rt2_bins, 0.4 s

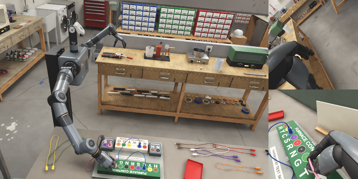R 498 -670 88, 40 51 -76, 65 -74 -16, 0, tips 16 36 124, 24 51 125, 6 44 72, -13 40 64. L 331 637 359, 0 0 -100, -100 0 0, 96, tips 17 13 122, 29 -106 123, 6 -107 125, -18 -107 121. Base. Camera 611 -1538 1185, -3 85 -53, 99 8 8

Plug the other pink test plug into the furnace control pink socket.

0 128 128 121 128 128 128 253 128 129 128 128 127 128 128 128 125 128 128 125 128 128 128 128 128 128 0 128 128 128 128 128 128 128 128 128 128 128 128 128 128 128
